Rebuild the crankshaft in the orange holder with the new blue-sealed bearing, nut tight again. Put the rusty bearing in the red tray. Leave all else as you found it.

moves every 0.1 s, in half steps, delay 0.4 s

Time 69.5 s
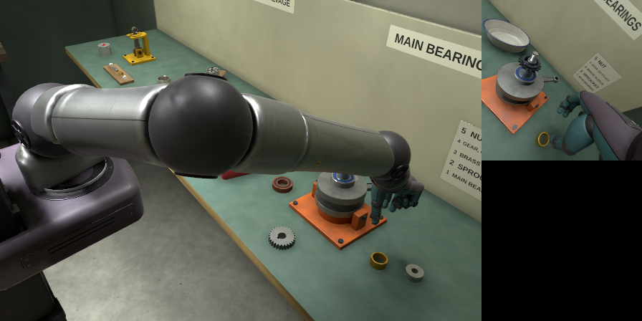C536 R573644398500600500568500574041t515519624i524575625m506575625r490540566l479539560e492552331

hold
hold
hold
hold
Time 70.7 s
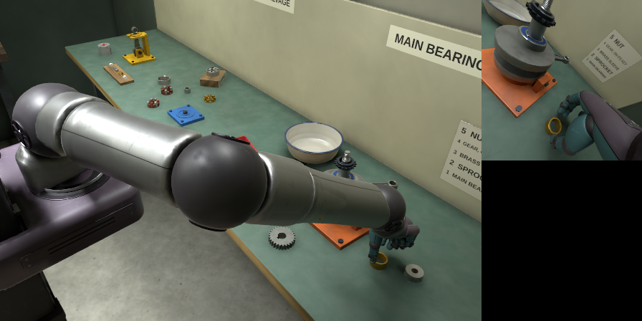C536 R575664394500600500568500574041t515518624i524575625m506575625r490540567l478539559e495566330

R497514500t501515497i499494499m500494499r500500498l501500499
Rt500504500i500496500m500496500r500500499l501500500
Rt500502500
Rt500509498i500496499m500496499
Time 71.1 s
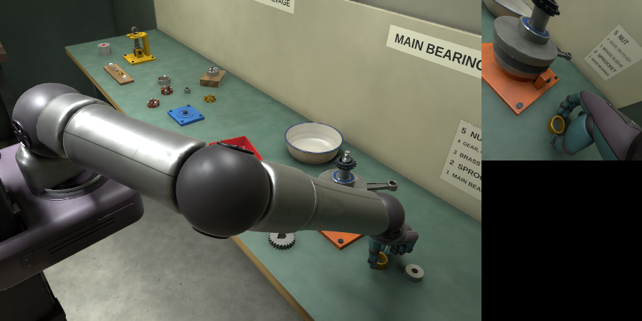C536 R575669394500600500568500574039t515519624i524574625m506574625r490540567l478539559e496570331

Rt502524492i499491497m500491496r500500497l500500498
Rt504535486i498485496m499485494
Rt503533487i498485496r500500497l501500497
R497486500i498483495m499483494r500500497l501501497
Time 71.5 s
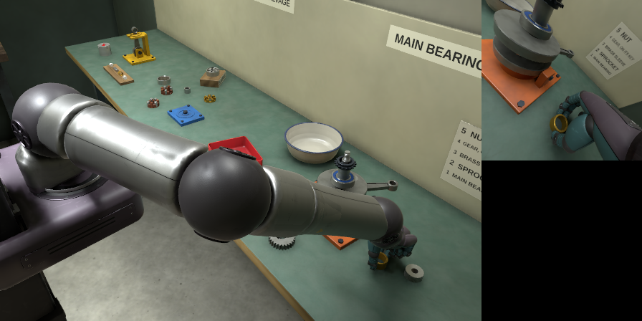C536 R575671394500600500568500574031t515525624i524571625m506571625r490540565l479539559e496571331

R497464500t503532487m500483494
R499432502r500500497l500500498
R497400503r500501497l500500498e482440491
R494380511e478428492
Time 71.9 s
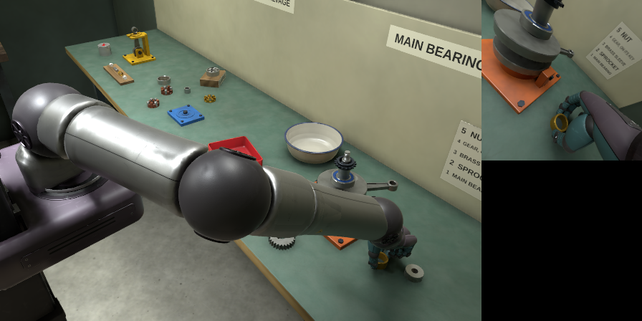C536 R575671394500600500568500574027t516528623i524570625m506570624r490540563l479539557e496571331

R489372520e477418500
R485372531r500501498l500501498
R479376545
R476382558
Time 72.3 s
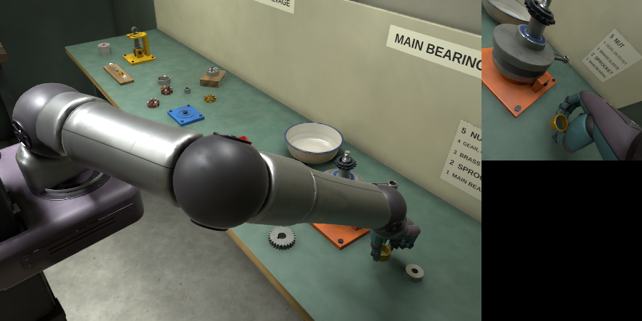C536 R575662394500600500568500574027t515528623i524569625m506570625r490540559l479540554e495565331

R470390569r499501499l500501499
R465402582
R460418594
R456440606
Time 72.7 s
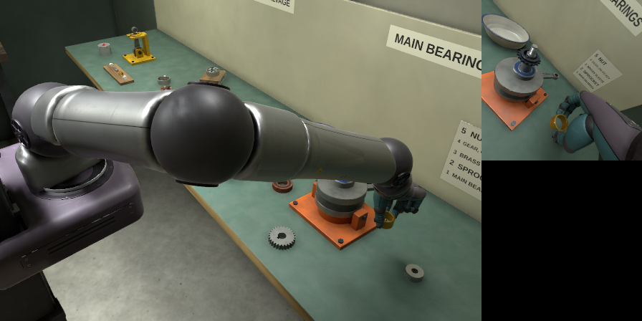C536 R574644397501600500568500573027t515528623i524569625m506570625r490541557l479540552e491550332

R452464613e503444572
R453482606e509456572
R461494589e508468563
R472498560e506478546
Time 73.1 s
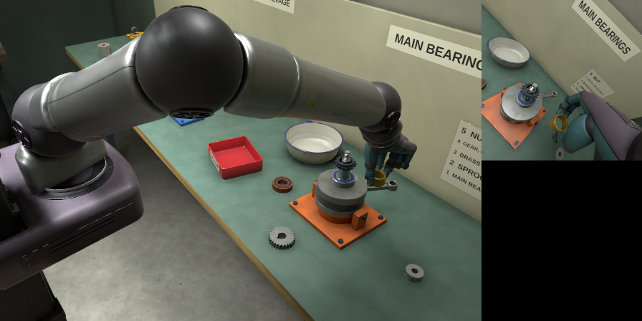C536 R568624411500600500568500574027t515528623i524569625m506570625r490542556l478542551e489536339

R485500531e504490527
Re502496510
hold
R497498500
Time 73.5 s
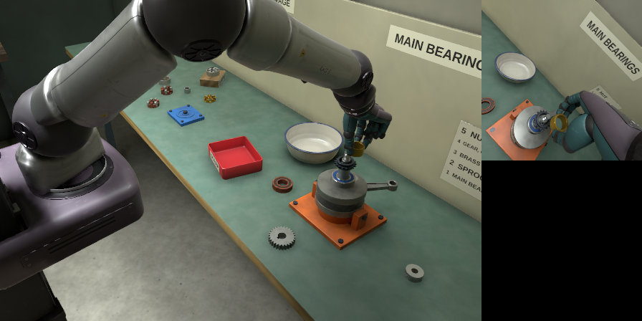C536 R562620428500600499568500574027t515528623i524569625m506570625r490542556l478542551e489527351

hold
R497500500
R494506498
R493516497
R493532497
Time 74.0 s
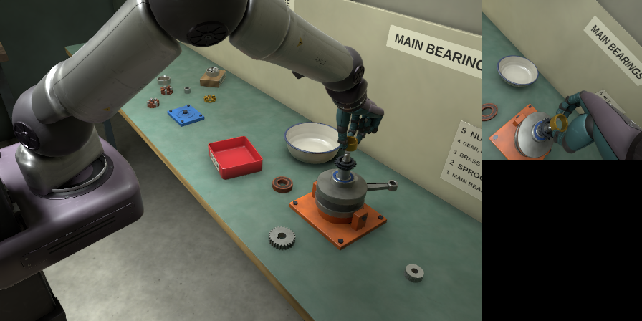C536 R559620433500600500568500574027t515528623i524569625m506570625r490542556l478542551e490525354

R494544498
R498548499
R498544499
R499538502
R497536500
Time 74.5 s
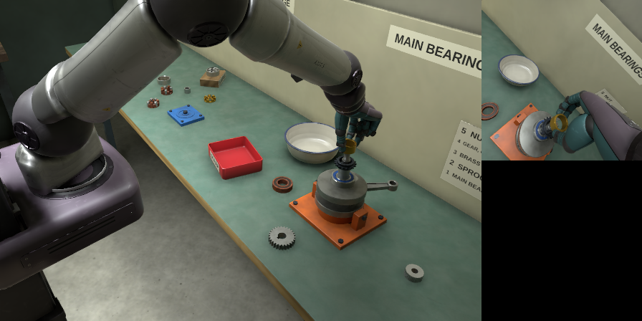C536 R559623433500600500568500574027t515528623i524569625m506570625r490542556l478542551e490526355

R497538500
R498538499
R497538500
R497534500
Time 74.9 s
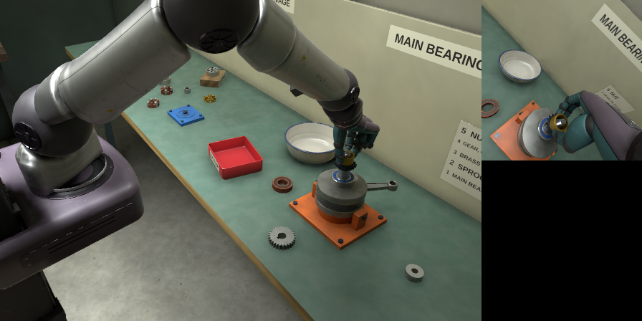C536 R559630433500600500568500574027t515528623i524569625m506570625r490542556l478542551e493528357

R497524500
hold
hold
hold
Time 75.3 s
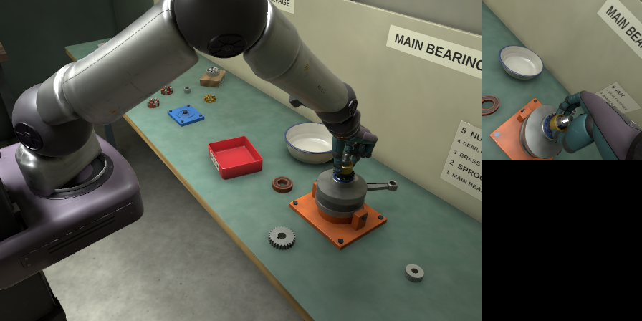C536 R559636433500600500568500574027t515528623i524569625m506570625r490542556l478542551e496530359

R497508497t502518495i499492498m500492498
R497502497t500501500i500500501m500499500
R497498497t500498500i500502500m500502500
R497496497t500496500i500504500m500504500
Rt500493500i500506500m500506501r500499502l500499501
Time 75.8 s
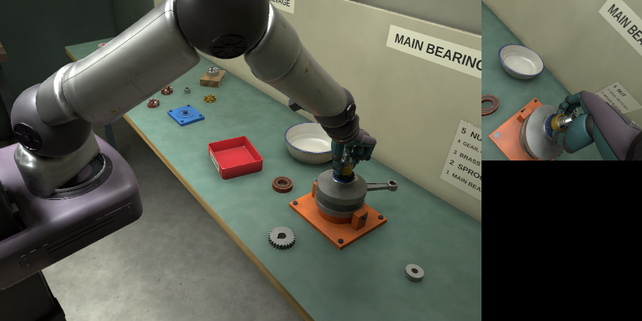C536 R559638433501600500568499573027t515527624i524568624m506570624r490542556l478542551e496531360

R497490500t500495500i499504500m500503501r500498503
R497472500t500485501i499514501m500514501r500499506l501498505
R497450500t500485500i499513500r500499505l501499504
R498424499t500488500m501510500r500500503
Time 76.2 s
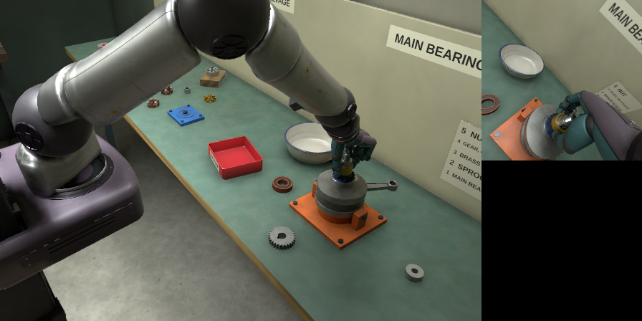C536 R559638433500600500568500574034t515524624i525572625m505573624r490542556l478542551e496531360

R497406497i500504500r500500502l500500502
R488402493r500500502e460470467
R473414486r500500502l500500502
R446444472r500500502
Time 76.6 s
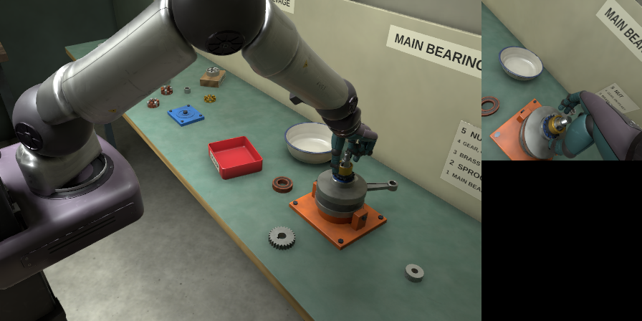C536 R559633433500600500568500574063t515508624i524586625m506586625r490540562l479540555e495529359

R421476454r500500502l500500502
R404510443
R398536441l501500501
R405564446l501500501
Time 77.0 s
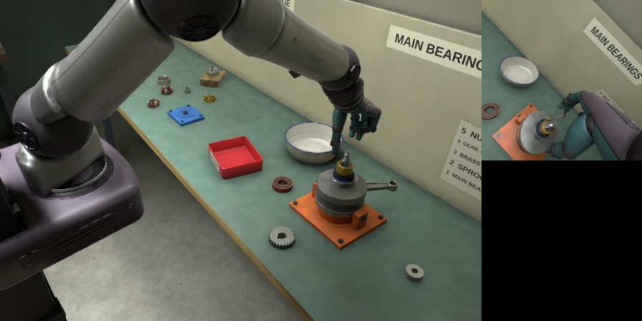C536 R557618432501600500568500573068t515505624i524588625m506588625r490540564l478540557e488524354

R418586452
R430602459
R440610467
R446616472
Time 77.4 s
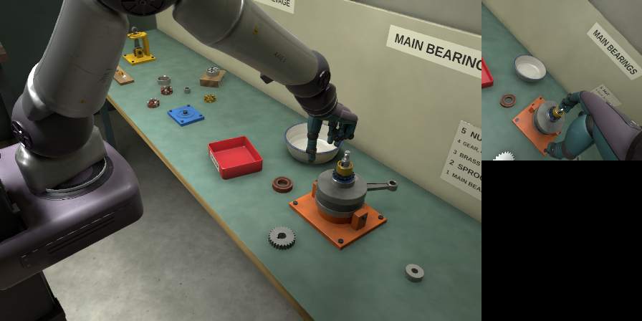C536 R544618424501600500568500574068t515505624i524588625m506588625r490540566l478539559e477516349

R452618474
R462620477500500500500
R471618479
R480602484
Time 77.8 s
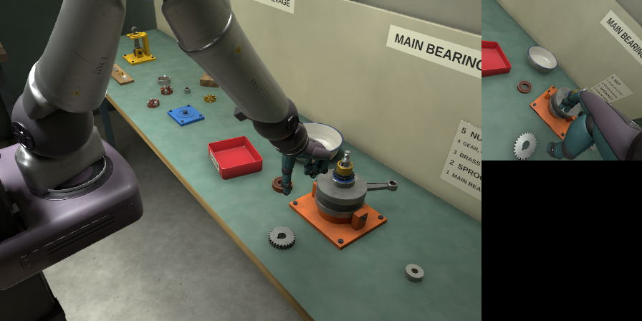C536 R530637416500600500568500574068t515505624i524588625m506588625r490540566l479539560e477514353

R488578490
R494546495
hold
hold
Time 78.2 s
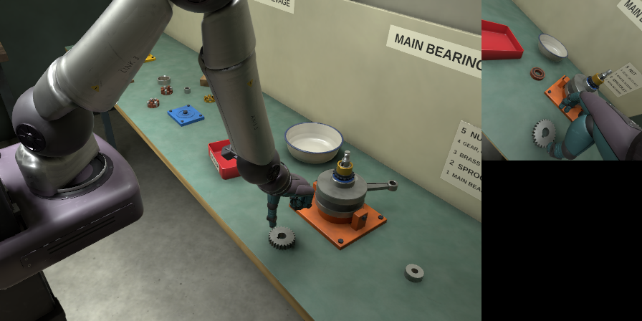C536 R524657412500600500568500574068t515505624i524588625m506588625r490540566l479539560e490520366

R497500500
hold
hold
hold
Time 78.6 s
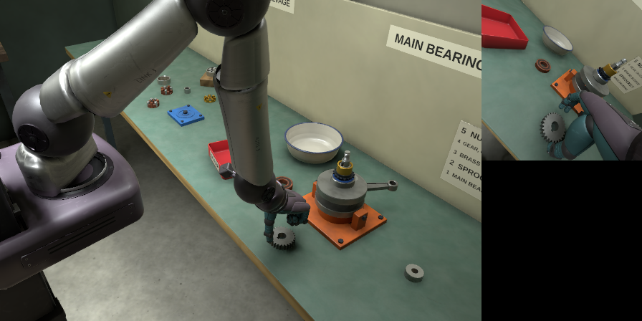C536 R523665412500600500568500574068t515505624i524588625m506588625r490540566l479539560e497528370

R498512499
R498524499
R498532499
R498530499t500507500i500494500m500494500
R498522499t500503500i500499500m500499500
R498514499t500510500i500496500m500496500r500500499l500500499
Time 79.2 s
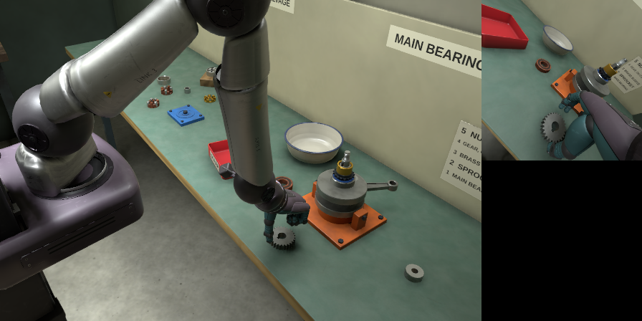C536 R523665412500600500568500574068t515505624i524588625m506588625r490540566l479539560e497528370

Rt500505500i500495500m500495500r501500500l500499500
Ri500495500m500495500r500500501
Rt500502500i500499500m500499500
Rt501511499i499497499m500496499r500500498l500501499
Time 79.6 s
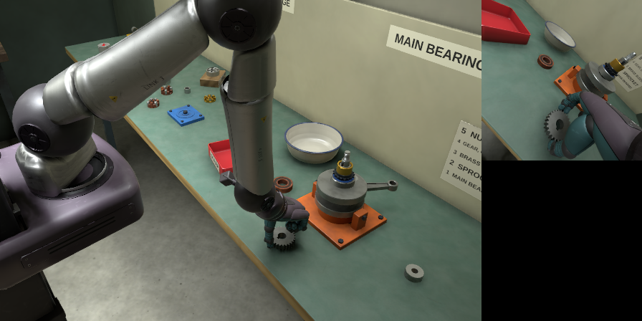C536 R523671412500600500568500574061t515509624i524585625m506585625r490540566l479539560e500533371

Rt501520498i499493500m500492499r500500497l501500497
Rt501523496i499490499m500490498r500500497l501501497
R498486499t501522497r500500497
R498466499t501522497i499488499m500488498r500500497l501500497
R500432500r500500497l500500498
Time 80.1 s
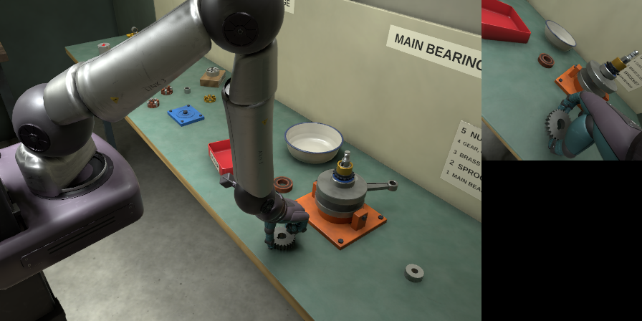C536 R523671412500600500568500574057t515511624i524583625m506584625r490540566l479539559e501534371

R500400503t501522496r500500497l500500498
R506378505i499489499r500500497l500500498
R514370511
R527372517r500501498l500501498
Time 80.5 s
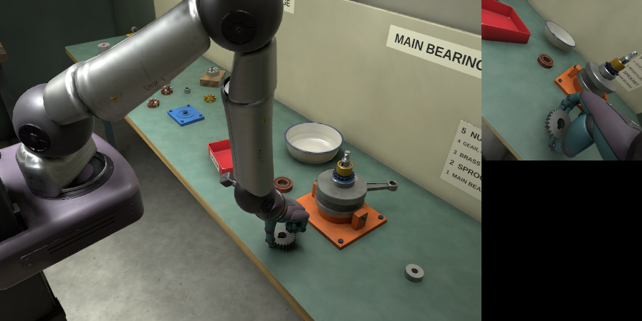C536 R523670411500600500568500574054t515513624i524582625m506583625r490540562l479540556e500532371

R540376524
R551382529
R562386535r499501499l500501499
R574398542
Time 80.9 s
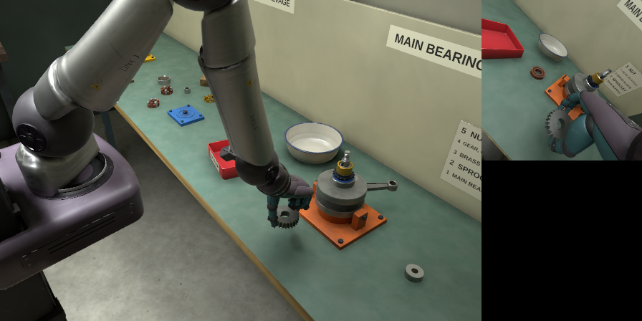C536 R524652412500600500568500574054t515513624i524582625m506583625r490540559l479539553e487518366

R585414551
R595438561r500501499
R601462566
R596482562
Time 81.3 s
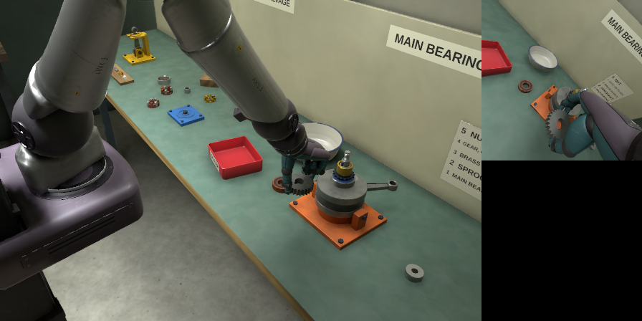C536 R532632417500600499568500574054t515513624i524582625m506583625r490541557l479541552e477515351

R581496550
R553500533
R526500519
hold
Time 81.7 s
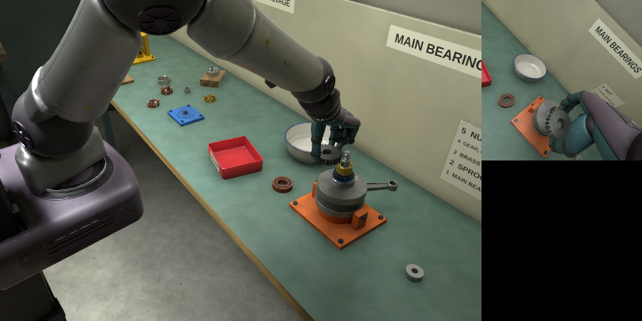C536 R548621426500600500568500574054t515513624i524582625m506583625r490542556l478541551e482521348

hold
hold
R496506499500496500500t502527494i498487498m500486497r500501500
R496518499t503540489i498480497m499479495
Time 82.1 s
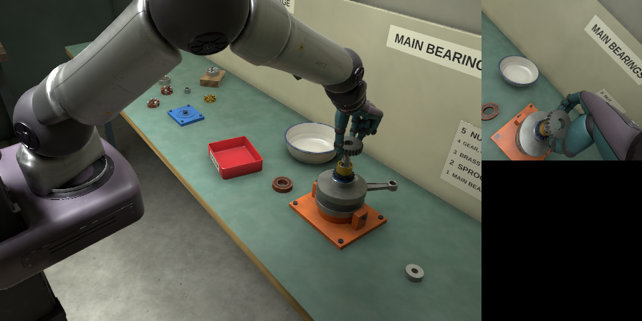C536 R559621433500600500568500574054t515513624i524582625m506583625r490542556l478541551e490527353

R496534499500496500500t504542487i498478496m499478494
R496544499t504544486i498477496m499477494
R497546500
R497542500
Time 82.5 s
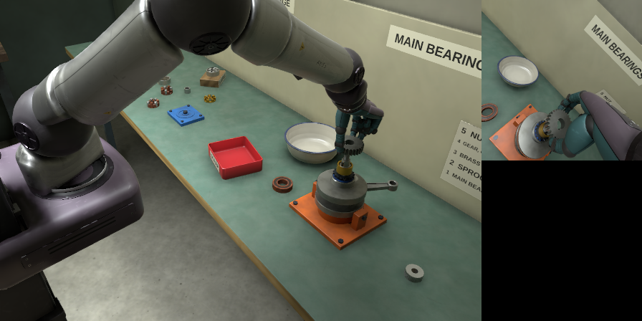C536 R559621434500600500567500574054t515513624i524582625m506583625r490542556l478541551e491527353

R498538499
R497536497
R497544497
R496544499
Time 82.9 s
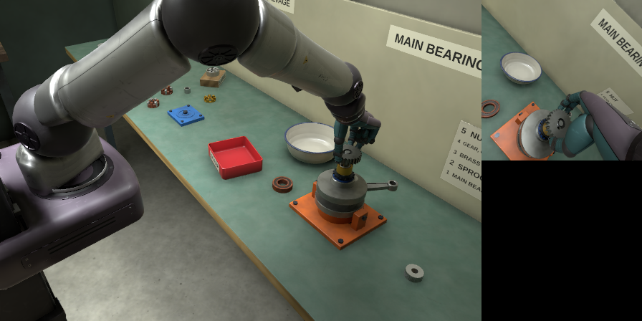C536 R559628433500600500566500575053t515514625i524582625m505583625r490543556l478541551e493530354

R496534499
R497526497
Rt503545484i497475495m501477494r500500499
Rt502534489i498483497m501489498l500501499
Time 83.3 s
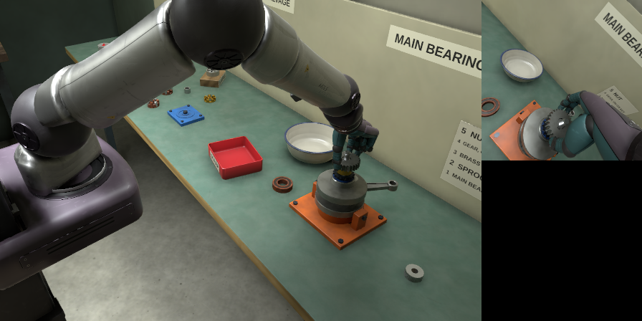C536 R559633434500600500566500575053t515514625i525581625m505582625r490543556l478541551e495532355

Rt500526493i498488499m501493500r500501499
Rt499518497i498492500m501497501
R498498499500500500500t499515498i498493500m501499501
Rt499515497
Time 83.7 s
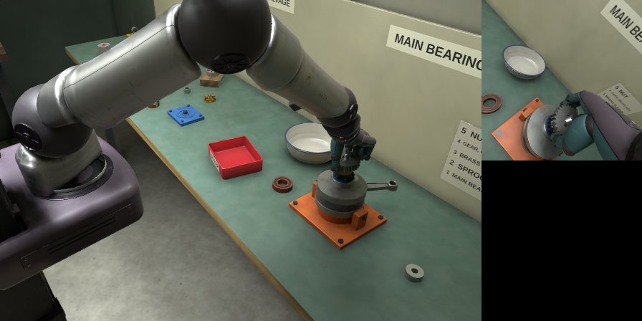C536 R559638433500600500566500575036t516521624i524574624m505571623r490543556l478541551e496533356

R498498499
Rm500497499l500500501
Rt500509498i499495499m500498499
Rt500501500i500499500m500499500l501500500
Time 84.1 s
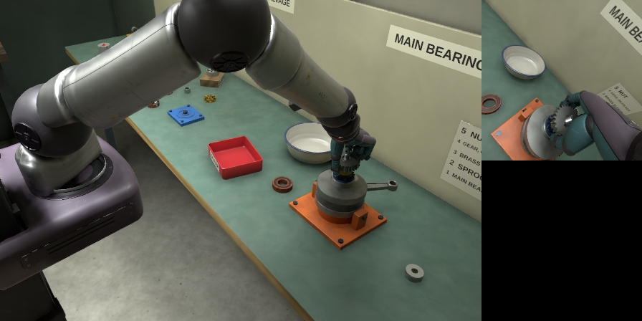C536 R559637433500600500566500575039t515520624i524575625m506572625r490544555l478542550e496533356

Rt500498500i500502500m500502500l500500499
Rt500497500i500504500m500504500
R498500499t500493500i500508500m500509500r500499501l500499501
Rt500484500i499516500m500515500r500496503l501497503
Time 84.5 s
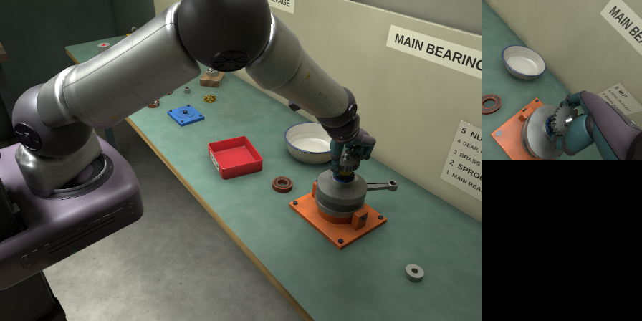C536 R559637433500600500566499575039t515520624i524575625m507573625r490544555l478542551e496533357

Rt500487500i499511500r500496505l501498504
Rt500493500i500505500r500498507l501498506
Ri500499500r500500506
Rr500500505
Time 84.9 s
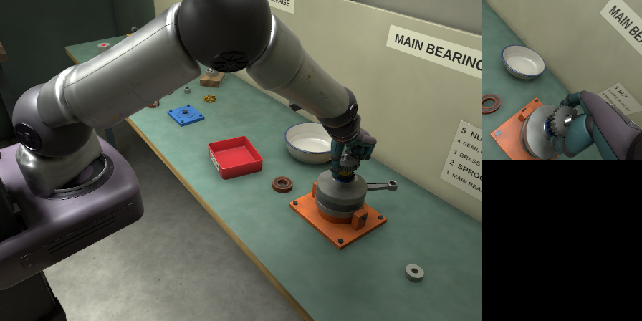C536 R559638433500600500566500575052t515513624i524582625m507579625r490543556l478542551e496533356

R497494500r500500505l500500502
R500480500499500502500r499501505
R502466501499502502500r499501503l500500502
R502454501497502503500r500500499
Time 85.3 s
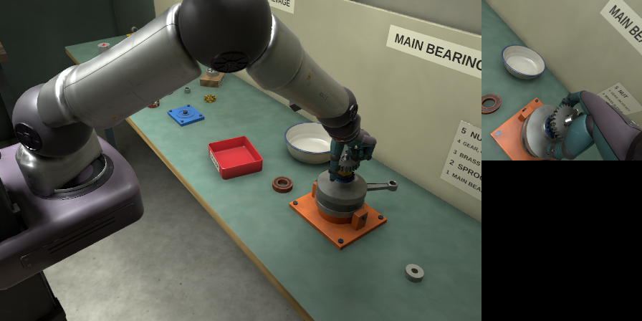C536 R559638433500600500566500575071t515503624i524590625m507589625r490540563l479539557e496533356

R500450500496504502500
R500452500
R500460500
hold
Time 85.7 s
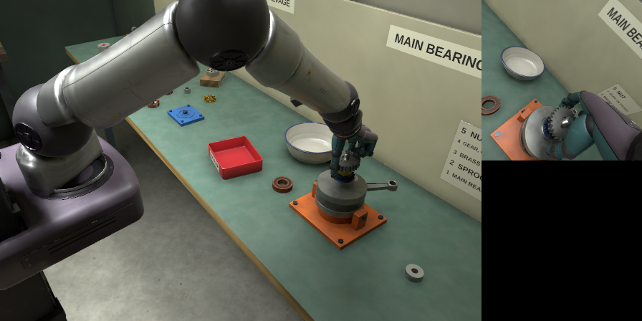C536 R559635433500600500566500575071t515503624i524590625m507589625r490540568l478539559e496533356

hold
R498496499
hold
hold
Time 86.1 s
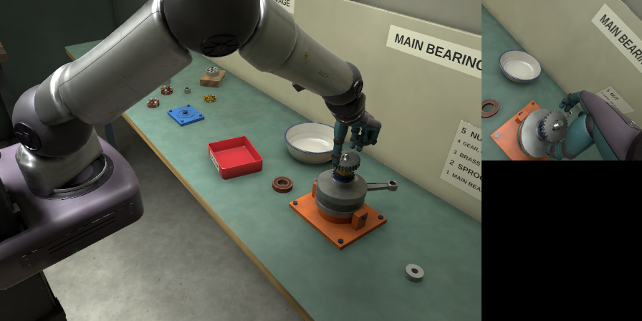C536 R559627434499600498568502574071t515503624i524590625m507589625r490540567l478539559e493529356

R497496500t500504500i500497500m500496500
R499496502t500512500i500488500m500488500
R499494502t500512500m500488500
Rt500511500i500488500m500488500
Rt500510500i500488500m500489500
Rt500509500i500495500m500495500
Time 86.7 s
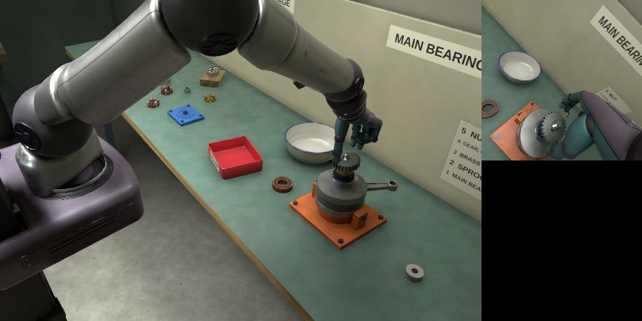C536 R560626433499600498568502574070t515504624i524589625m507589625r490540567l478539559e493528356

Rt500502500i500494500m500495500
Rt500503500i500497500
Rt500503499i500497499r500500499
Rt501517496i499492498m499493498r500500498l501500498
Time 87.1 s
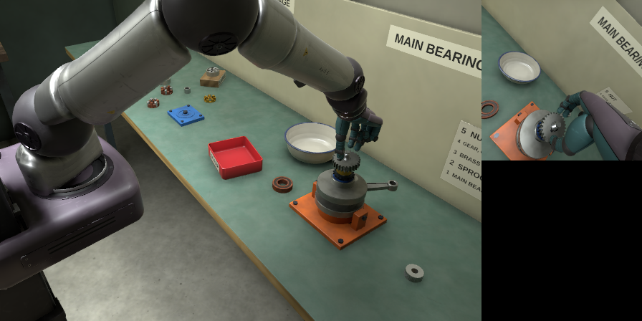C536 R560626434499600498567502574040t515518624i524574626m507573625r490540567l478539559e493528356

R497500500t500506499i500497499m500497499r500500499l501500500
R497502500t501513497i499493499m500493498r500501498l500501498
R497504500t499492502i501505501m500504501r500500501l500500501
R498506499
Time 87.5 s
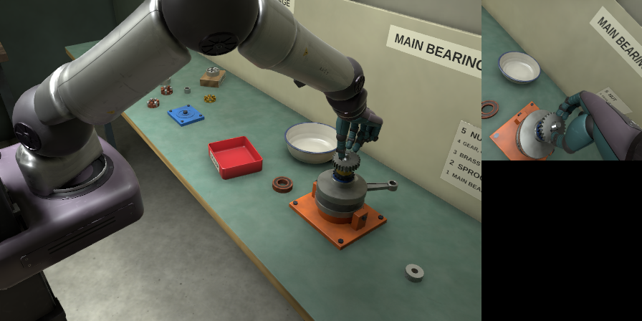C536 R560626434499600498568502574030t515523624i524568625m507568625r490540566l478539559e493528356

R498510499t499490502
R498512499t500496501m500502501
R497512500t500499500
R497514500
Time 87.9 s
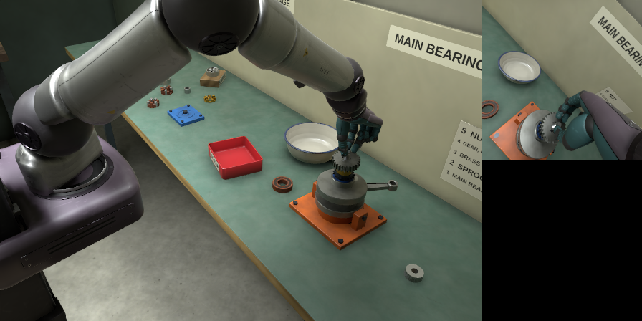C536 R560626434499600498568502574013t516534622i523562624m506563623r490540565l479539558e493528356

R496516499
R496518499i499500500
R497522497t500501500
R497526497
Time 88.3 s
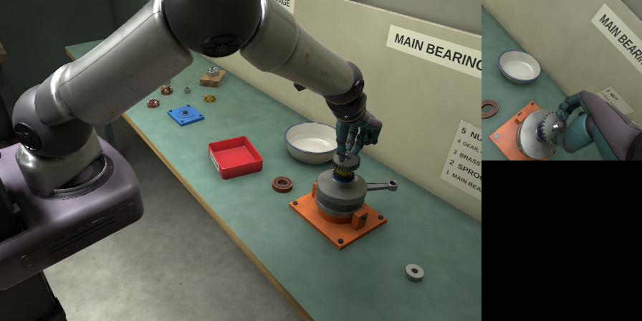C536 R560628434499600498568502574029t515524624i524568625m506568625r490540566l479539559e494529356

R495528496t501509499i500497500m500497500r500501499l500500499
R495532496t502516496i499494499m500494498r500500497l500500497
Rt503522494i499491498m500491497l501500497
Rt502518495m500494497r500500497
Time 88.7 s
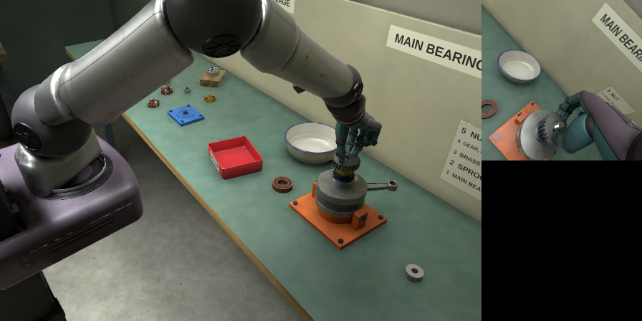C536 R560629434500600499568501574028t514524624i524568625m506567625r490540566l479539559e494529357

R495530493497500503500t501508498i500495500m500499500r500500497l501501498
Rt501503500i500500501m500503502r500500497l501501498
Rt500500501i501503502m500504502r500500497l500500498
R498528499t500498502r500500497l500500498
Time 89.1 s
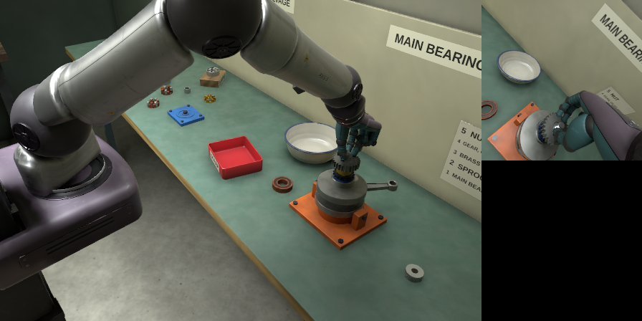C536 R560629434500600499568501574017t515531623i523566624m506562623r490540564l479539557e494530357

R498516499t500497502i501505502m500504502r500500499
R497494497t500492502i501510502m500508502r500500502l500500502
R498464499t500486502i501514502m500512502r499501505l500501504e484488487
R500428497t499485502i501514502m500513502l500499505e475478480
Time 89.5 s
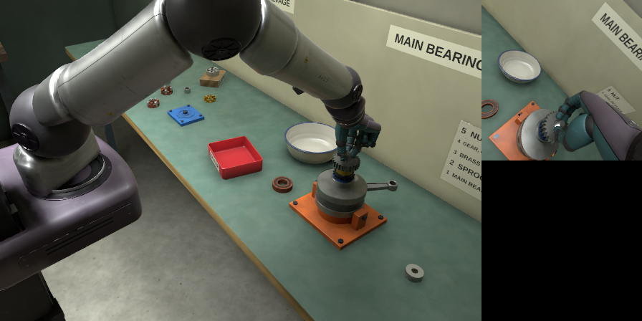C536 R560629434499600499568501574012t515534622i523560623m506561623r490540560l479540554e494530357

R510412485500498500500i500508501r500501503e474486466
R523428459500494500500r500500502l500499503e485510449
R540462432500488500500t500498500r500500502
R557492410501482498500
